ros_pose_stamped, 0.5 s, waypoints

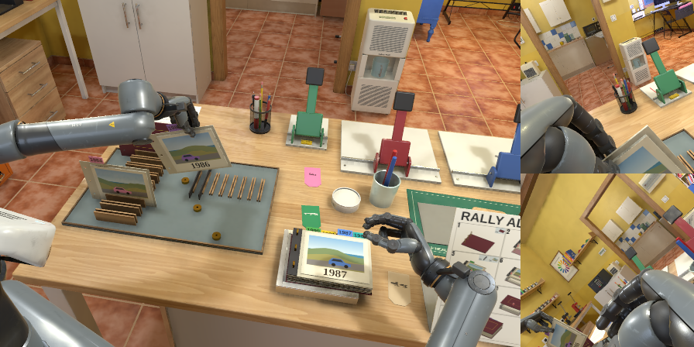R 627 -264 228, -27 96 -1, 95 27 13, 13, tips 17 32 124, 25 62 125, 6 61 125, -13 40 66. L 677 248 266, 24 -21 -95, -92 -37 -15, 0, tips 16 -39 123, 24 -54 125, 6 -54 124, -14 -42 56. Base. Camera 12 -329 870, 66 37 -65, 50 -86 3
right_pose: {position: {x: 0.6274, y: -0.2638, z: 0.2285}, orientation: {x: -0.392, y: -0.593, z: -0.461, w: 0.531}}
right_gripper: {position: 0.0132}
right_thumb: {thumb_x: 0.0167, thumb_y: 0.0318, thumb_z: 0.1237}
right_index: {index_x: 0.0248, index_y: 0.0616, index_z: 0.1249}
right_middle: {middle_x: 0.0056, middle_y: 0.0614, middle_z: 0.1247}
right_ring: {ring_x: -0.0131, ring_y: 0.0402, ring_z: 0.0664}
left_pose: {position: {x: 0.6772, y: 0.2480, z: 0.2664}, orientation: {x: 0.812, y: -0.561, z: 0.163, w: 0.018}}
left_gripper: {position: 0.0000}
left_thumb: {thumb_x: 0.0161, thumb_y: -0.0393, thumb_z: 0.1230}
left_index: {index_x: 0.0242, index_y: -0.0545, index_z: 0.1245}
left_middle: {middle_x: 0.0056, middle_y: -0.0544, middle_z: 0.1244}
left_ring: {ring_x: -0.0135, ring_y: -0.0424, ring_z: 0.0562}
base: {forward: 0.0000, left: 0.0000, turn_left: 0.000}

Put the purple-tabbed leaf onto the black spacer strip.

right_pose: {position: {x: 0.6289, y: -0.2878, z: 0.2502}, orientation: {x: -0.301, y: -0.510, z: -0.527, w: 0.610}}
right_thumb: {thumb_x: 0.0163, thumb_y: 0.0317, thumb_z: 0.1232}
right_index: {index_x: 0.0246, index_y: 0.0619, index_z: 0.1249}
right_middle: {middle_x: 0.0056, middle_y: 0.0612, middle_z: 0.1245}
right_ring: {ring_x: -0.0131, ring_y: 0.0402, ring_z: 0.0666}
left_pose: {position: {x: 0.6376, y: 0.1082, z: 0.2866}, orientation: {x: 0.781, y: -0.565, z: 0.258, w: 0.060}}
left_thumb: {thumb_x: 0.0212, thumb_y: -0.0701, thumb_z: 0.1080}
left_index: {index_x: 0.0231, index_y: -0.0382, index_z: 0.1173}
left_middle: {middle_x: 0.0056, middle_y: -0.0384, middle_z: 0.1150}
left_ring: {ring_x: -0.0134, ring_y: -0.0424, ring_z: 0.0561}
base: {forward: -0.0001, left: 0.0000, turn_left: 0.000}
